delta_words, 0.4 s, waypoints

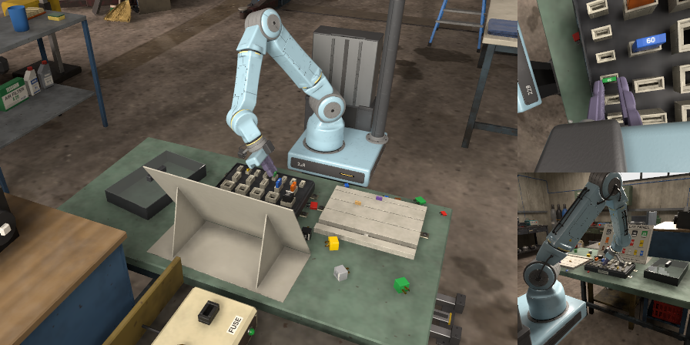R 41 883 1341, 51 83 -22, -41 1 -91, 18. Base. Camera 941, 0 56 83, 100 1 0

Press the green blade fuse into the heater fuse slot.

R right 1 down 12 tipaway 0 close 18 B500500500
